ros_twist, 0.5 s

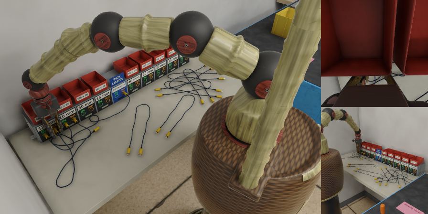R 777 243 53, -1 1 -100, -21 -98 0, 26. Base. Camera -44 602 883, 43 -60 -68, -82 -57 -2

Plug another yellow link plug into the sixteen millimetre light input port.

twist: {linear: {x: -0.069, y: -0.042, z: 0.064}, angular: {x: -0.02, y: -0.01, z: -0.53}}
gripper: {position: 0.026}
cmd_vel: {linear: {x: 0.000, y: 0.000}, angular: {z: 0.000}}
